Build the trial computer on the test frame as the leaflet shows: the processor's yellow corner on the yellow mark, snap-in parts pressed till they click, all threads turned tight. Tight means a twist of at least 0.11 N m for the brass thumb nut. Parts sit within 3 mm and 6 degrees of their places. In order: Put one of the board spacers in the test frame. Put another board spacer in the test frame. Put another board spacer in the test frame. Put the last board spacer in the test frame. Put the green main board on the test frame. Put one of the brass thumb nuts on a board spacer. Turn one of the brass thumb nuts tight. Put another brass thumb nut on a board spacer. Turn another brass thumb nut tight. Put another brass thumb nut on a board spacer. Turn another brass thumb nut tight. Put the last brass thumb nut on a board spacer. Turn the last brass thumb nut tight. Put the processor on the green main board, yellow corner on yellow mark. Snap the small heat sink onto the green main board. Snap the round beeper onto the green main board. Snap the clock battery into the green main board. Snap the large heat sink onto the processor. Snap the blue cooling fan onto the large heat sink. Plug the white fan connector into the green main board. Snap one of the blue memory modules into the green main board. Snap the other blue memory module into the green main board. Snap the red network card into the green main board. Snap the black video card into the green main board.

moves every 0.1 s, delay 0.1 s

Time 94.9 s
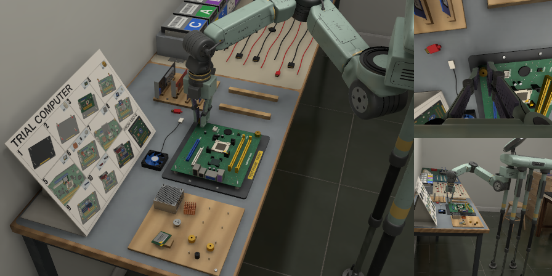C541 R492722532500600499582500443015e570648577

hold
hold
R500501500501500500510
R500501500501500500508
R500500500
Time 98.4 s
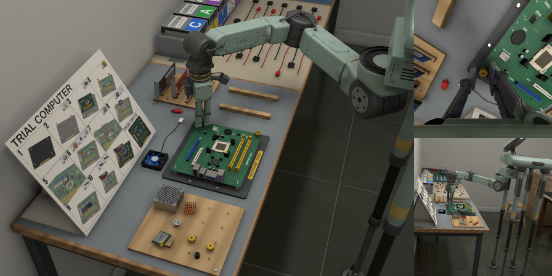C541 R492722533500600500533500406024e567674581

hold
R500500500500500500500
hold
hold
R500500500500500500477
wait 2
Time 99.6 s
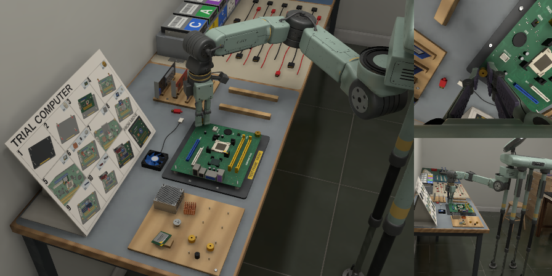C541 R492722532500600500534500406016e567674581

R500500500500513500500
R500500500500537500500
R500500500500554500500
R500500500500560500500
R500500500500561500500
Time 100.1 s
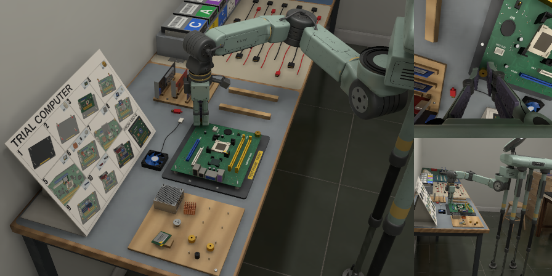C541 R492722533500600500490500401015e568673581

R500500500501560500500e502497501
R500500500501560500500
R500500500500559500500
R500500500500561500500
R500500500501562500500
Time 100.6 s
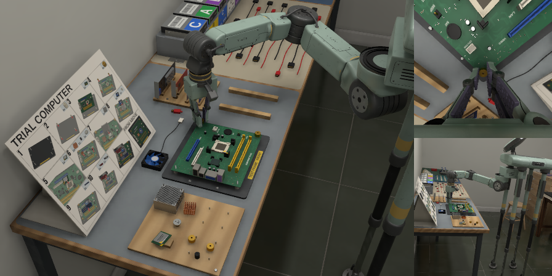C541 R493722532500600500403500475015e568670581

R500500500501559500500
R500500500501560500500
R500500500500560500500
R500500500500561500500
R500500500501561500500e500494499
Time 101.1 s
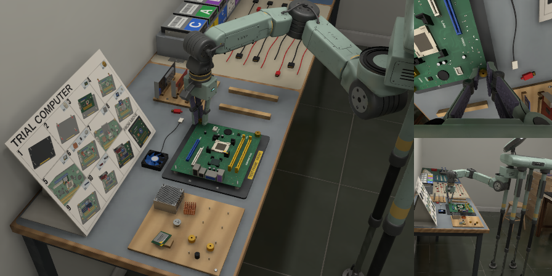C541 R493722532500600500433500574015e569665581

R500500500501561500500
R500500500501561500500
R500500500501560500500
R500500500501559500500
R500500500501561500500
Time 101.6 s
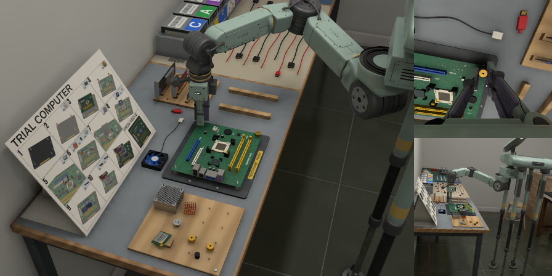C541 R492722532500600500536500593015e569660580

R500500500501560500500
R500500500501560500500
R500500500501560500500
R500500500500560500500
R500500500500560500500e500489496
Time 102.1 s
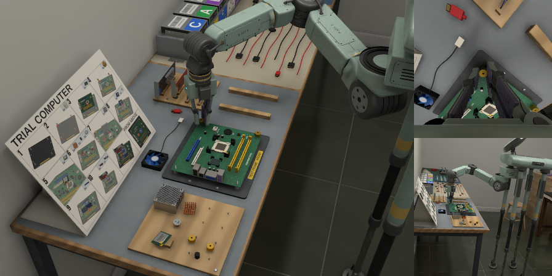C541 R492722532500600500598500522015e570655579

R500500500500561500500
R500500500500549500500
R500500500500524500500
R500500500500506500500
hold
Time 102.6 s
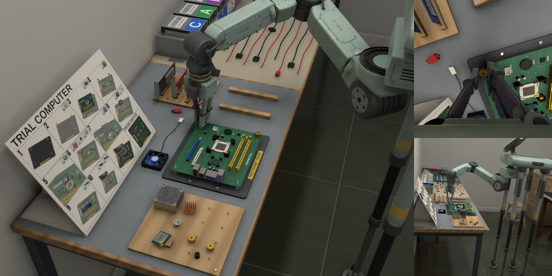C541 R492722532500600500580500439015e570649577

hold
R500500500500500500510
R500500500500500500508
hold
hold
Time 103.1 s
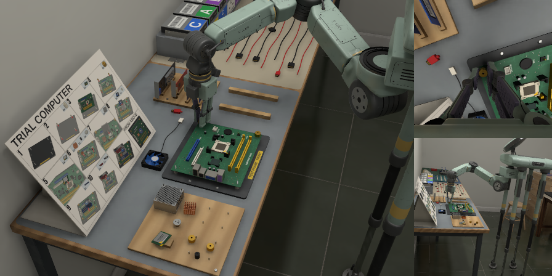C541 R492722532500600500579500439023e570649577

R500500500500487500500
R500500500500463500500
R500500500500446500500
R499500500500440500500
R500500500500439500500
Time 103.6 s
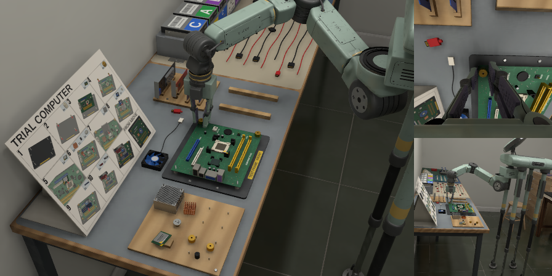C541 R492722532500600500599500490023e570653579

R500500499500439500500e498516504
R500500499500439500500
R500501500500440500500
R500500500500440500500
R501500500500440500500
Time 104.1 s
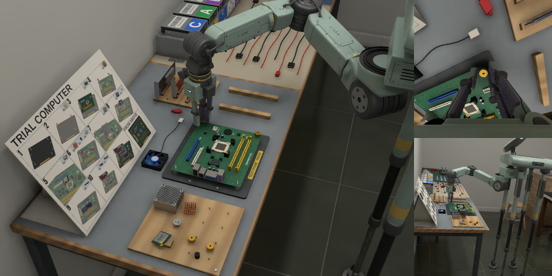C541 R492722532500600500553500585023e569661580

R500500500500440500500
R500500500500439500500
R500500500500439500500
R500500500500439500500
R501500500500439500500
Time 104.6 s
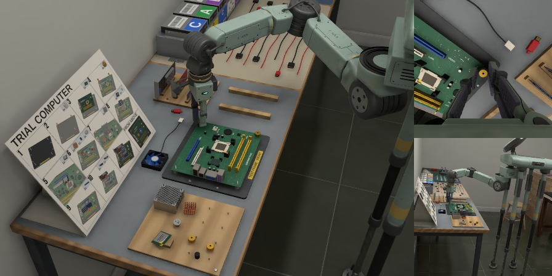C541 R492722532500600500449500586023e569665581

R501500500500440500500e499510501
R500500500500440500500
R500501500500440500500
R500500501500440500500
R500500501500439500500
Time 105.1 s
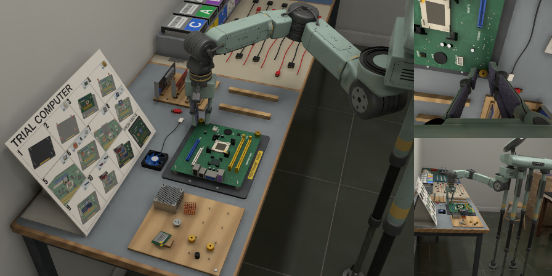C541 R493722532499600500400499495023e569670581

R500500500500440499500
R500500500500441499500
R499500500500441500500
R499500500500440500500e500509501
R500500500500439500500
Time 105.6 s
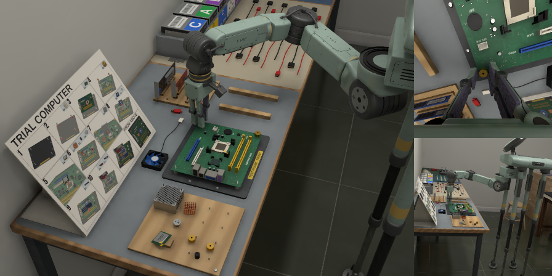C541 R492722533500600500459500409023e568673581

R500500500500440500500
R500500500500452500500
R500500500500476500500
hold
hold
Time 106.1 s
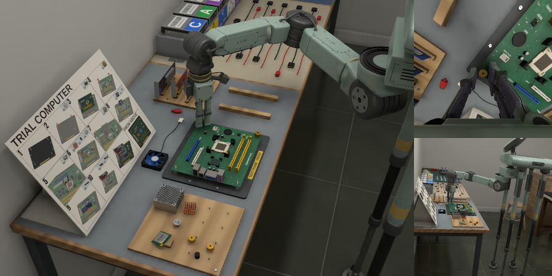C541 R492722532500600500534500406023e567674581

R500500500500500500477
hold
hold
hold
hold
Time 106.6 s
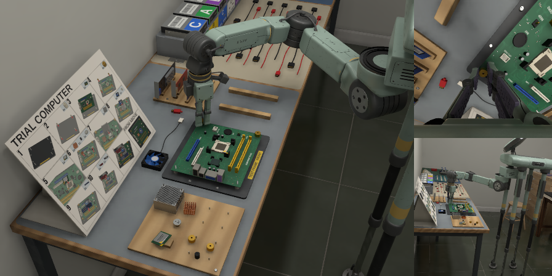C541 R492722533500600500534500406016e567674581

hold
hold
hold
R500500500500504500500
R500500500500525500500
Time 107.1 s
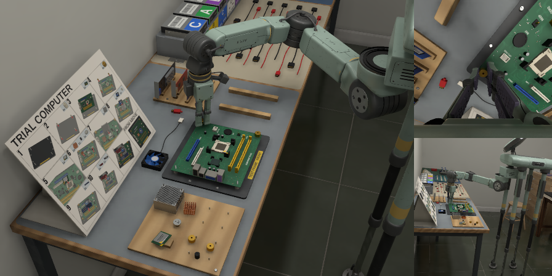C541 R492722533500600500533500406015e567674581

R500500500500547500500
R500500500500557500500
R500500500500560500500
R500500500500561500500e502497501
R500500500500560500500
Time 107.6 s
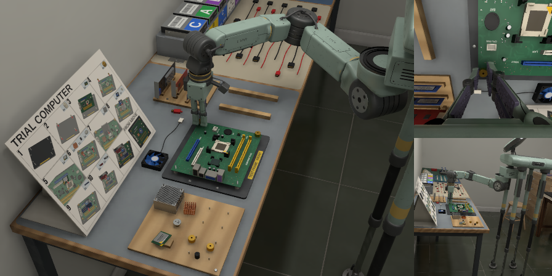C541 R493722533500600500448500414015e568672581

R500500500501560500500
R500500500501560500500
R500500500501561500500
R500500500500560500500
R500500500500560500500e500495499
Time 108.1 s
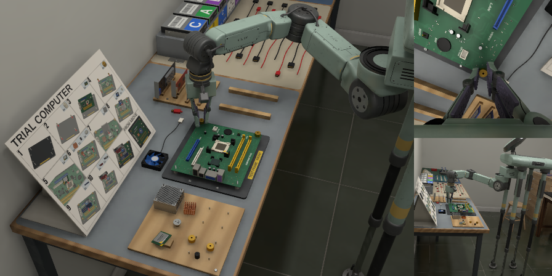C541 R493722532500600500400500508015e569668581

R500500500501559500500
R500500500501559500500
R500500500501561500500
R500500500501562500500
R500500500501560500500
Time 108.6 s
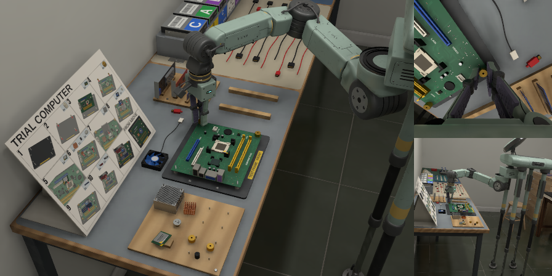C541 R492722532500600500461500592015e569664581

R500500500501559500500e500494499
R500500500501560500500
R500500500501560500500
R500500500501560500500
R500500500501560500500
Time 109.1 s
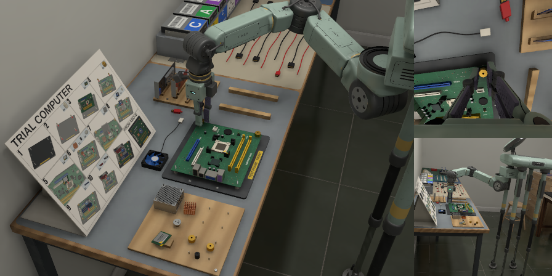C541 R492722532500600500565500576015e569659580

R500500500500559500500
R500500500500559500500
R500500500500560500500
R500500500500560500500
R500500500500556500500e500489496
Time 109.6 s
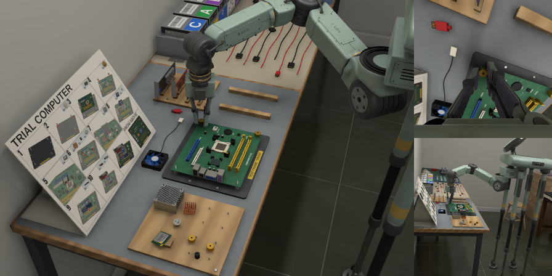C541 R492722532500600500598500478015e570652578

R500500500500536500500
hold
hold
R500500500500500500500
R500500500500500500510
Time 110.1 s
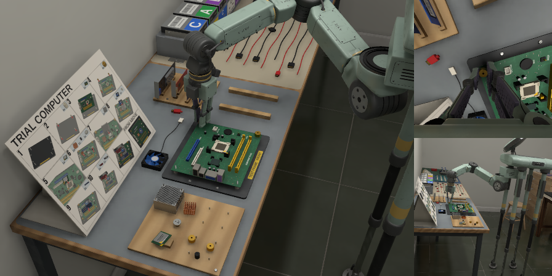C541 R492722532500600500579500439015e570650577

R500500500500500500507
hold
hold
R500500500500496500500
R500500500500476500500
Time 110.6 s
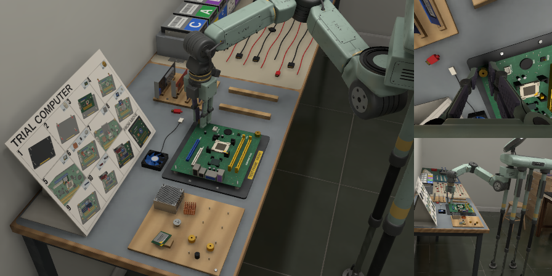C541 R492722532500600500581500441023e570650578

R500500500500454500500
R500500500500443500500
R500500500500439500500
R500500500500439500500
R500500499500439500500
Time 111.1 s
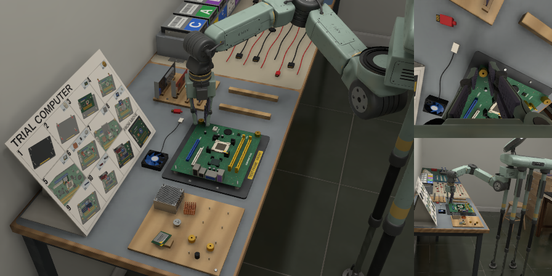C541 R492722532500600500594500533023e570656579

R500501499500439500500e498515503
R500501500500439500500
R500500500500440500500
R500500500500440500500
R500500499500440500500
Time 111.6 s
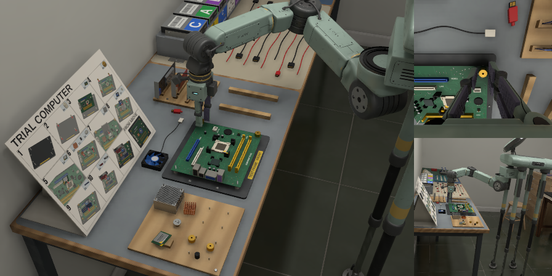C541 R492722532500600500512500599023e569663581

R501500500500441500500
R500500500500440500500
R500500500500440500500
R500500500500440500500
R501500501500440500500e499511501
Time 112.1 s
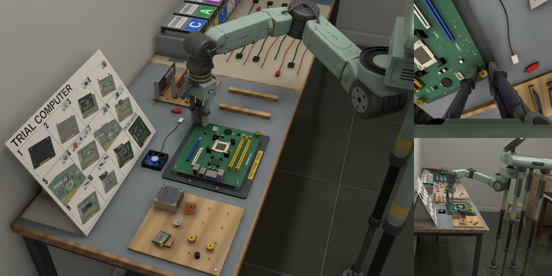C541 R492722532500600500418500557023e569667581

R500500501500440500500
R500500500500440500500
R500500500500440500500
R500500500500440500500
R500500500500439500500
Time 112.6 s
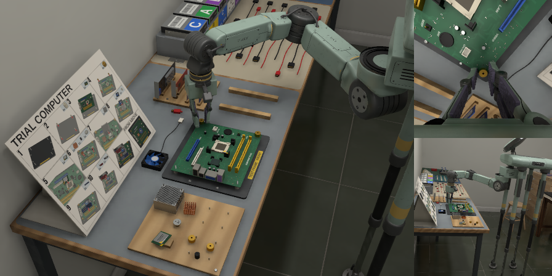C541 R493722532500600499412499453023e568671582

R500500500500440500500
R499500500500439500500
R499500500500439500500
R500500500500439500500
R500500500501443500500e499507500
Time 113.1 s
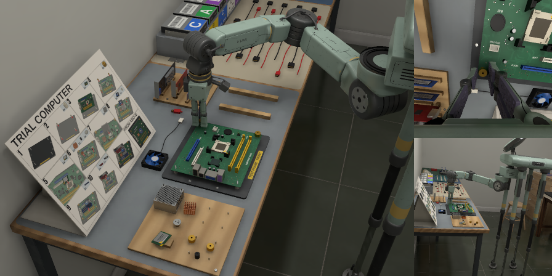C541 R492722532500600499491499400023e568673581

R500500500501465500500
R500501500500486500500
hold
hold
R500500500500501500478
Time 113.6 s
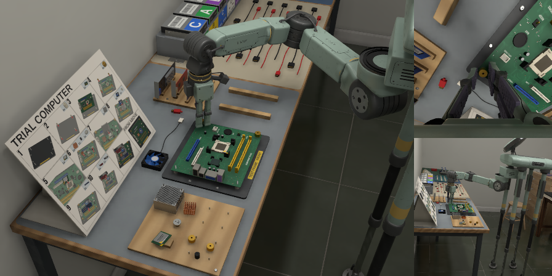C541 R492722532500600500534500406023e568675581

hold
hold
hold
hold
hold
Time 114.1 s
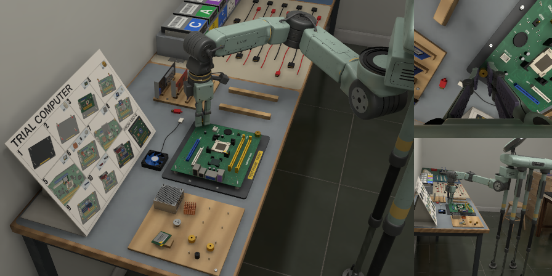C541 R492722533500600500533500406016e568675581

hold
hold
R500500500500504500500
R500500500500524500500
R500500500500546500500
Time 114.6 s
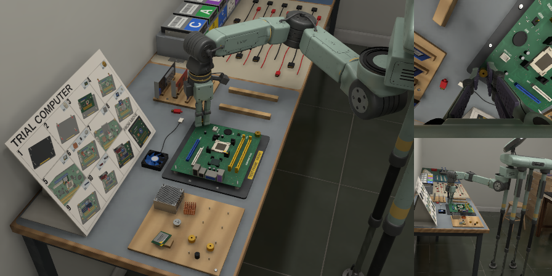C541 R492722533500600500520500402015e568675581

R500500500500557500500
R500500500500561500500
R500500500500560500500
R500500499500561500500
R500500499500560500500e499496499
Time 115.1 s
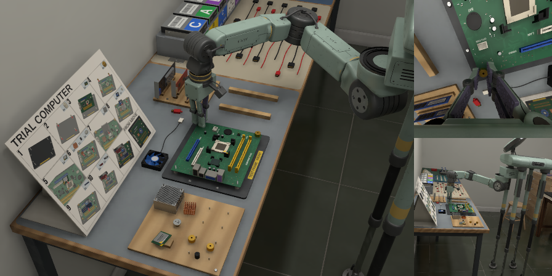C541 R493723533500600500423500436015e568671581

R500500499500560500500
R500500500500561500500
R500500500500561500500
R500500500500561500500
R499500500501560500500
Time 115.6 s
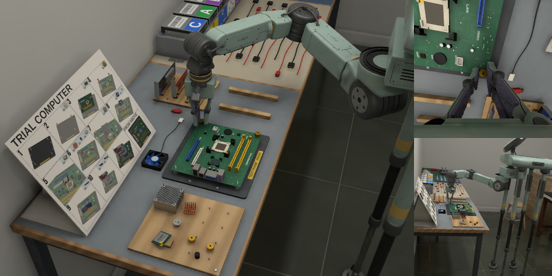C541 R493723532500600500408500538015e569668581

R499500500501561500500e498494498
R499500500500560500500
R499500500500560500500
R500500500500560500500
R500500500501560500500
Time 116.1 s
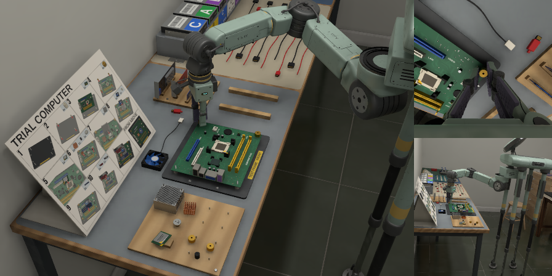C541 R492723532500600500492500600015e569664581

R500500500501561500500
R500500500501561500500
R500500500501560500500e500491498
R500500501501559500500
R500500501501561500500
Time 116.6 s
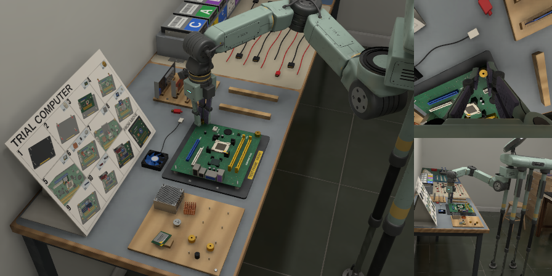C541 R492723532500600500586500552015e569659580

R500500501501560500500
R500500500501560500500
R500500500501560500500
R500500500500557500500
R500499500500537500500e501493498
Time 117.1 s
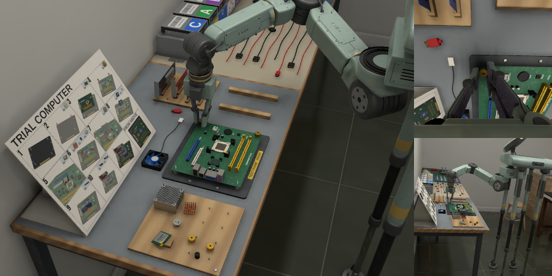C541 R492723532500600500586500449015e570651578

hold
R500499500500502500500
hold
R500499500500500500510
R500499500500500500508
hold
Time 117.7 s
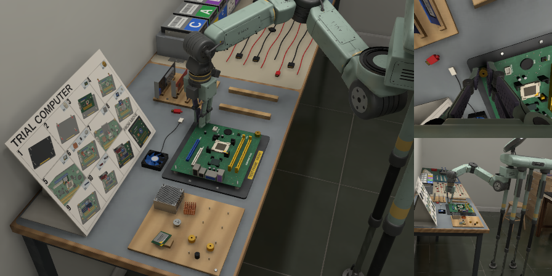C541 R492723532500600500579500439017e570651578

hold
R500501500500496500500
R500501500500476500500
R500500500500455500500
R500500500500444500500
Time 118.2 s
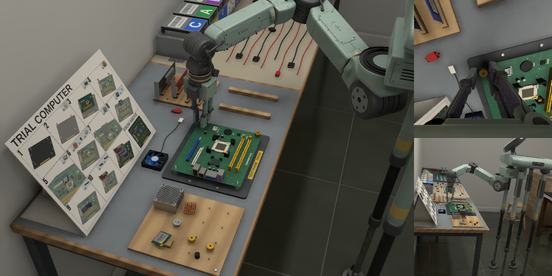C541 R492723532500600500591500459023e570653578

R500500500500442500500
R500500499500440500500
R500500499500441499500e497516503
R501501500500441499500
R500500500500442500500
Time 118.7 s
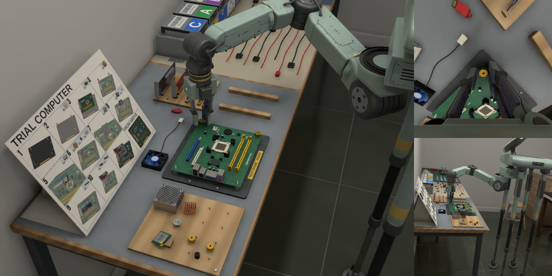C541 R492722532500600500580500560023e569660580

R500500500500442500500
R500500500500441500500
R501500500500441500500
R501500500500441500500
R500500500500441500500
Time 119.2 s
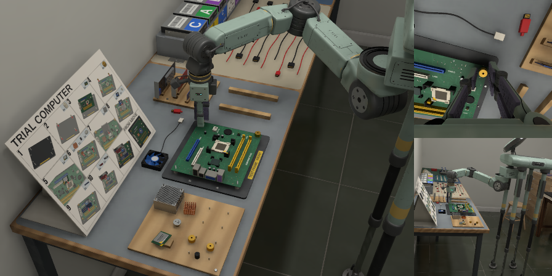C541 R493722532500600500487500599023e569665581

R500500500500441500500
R500500500500440499500
R500500500500440499500
R500501500500442500500
R500500500499446500500e501510502
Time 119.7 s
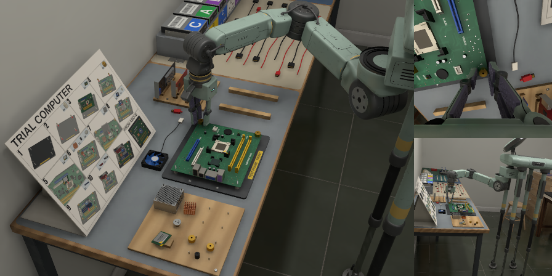C541 R493722532500600500406500535023e568668581

R500500500500465500500
R500500500
R500500500500498500500
hold
hold
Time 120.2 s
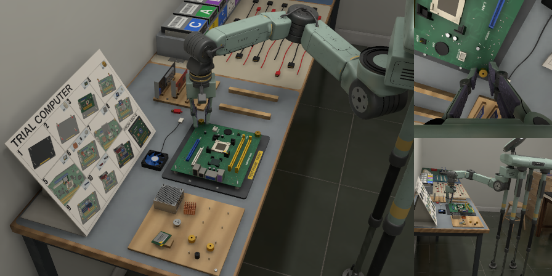C541 R493722532499600500400499494023e568670581

R500501500500500500477
hold
hold
hold
hold
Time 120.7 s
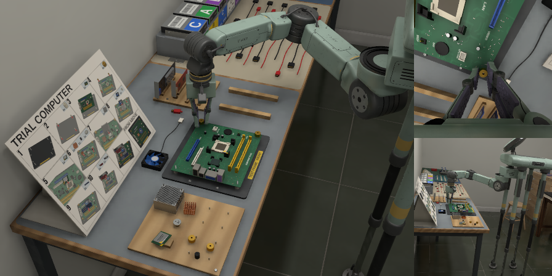C541 R493723532500600500400500494016e568670581

hold
hold
hold
R500499500500504500500
R500499500500525500500
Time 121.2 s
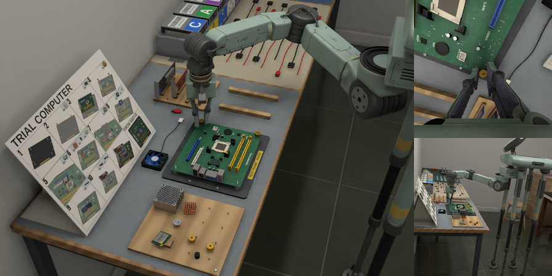C541 R493723532500600500400500495015e568670581

R500499500500547500500
R500499500500557500500
R500499500501559500500
R500499500501559500500
R500499500500560500500e500494499
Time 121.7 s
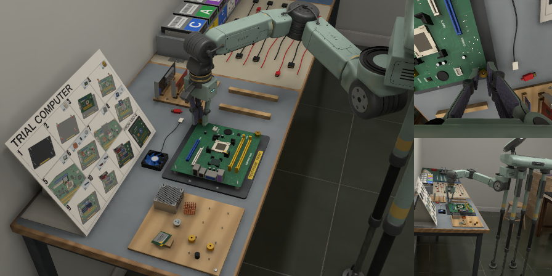C541 R493723532500600500425500566015e569667581

R500499500500559500500
R500499500500561500500
R500499500501561500500
R500499500501561500500
R500499500500561500500
